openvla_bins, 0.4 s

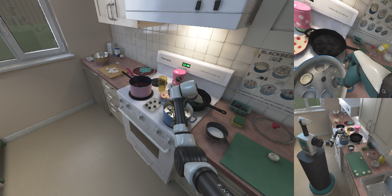R 271 44 742, -10 65 75, 90 -26 35, 35, tips 15 13 124, 15 81 125, 7 43 74, -10 40 66, -21 39 60. Base. Head 2 38. Camera 1564, 0 -79 -62

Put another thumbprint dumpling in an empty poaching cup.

191 154 95 119 144 139 92 128 128 128 128 128 128 128 128 128 128 128 128 128 128 128 128 128 128 128 128
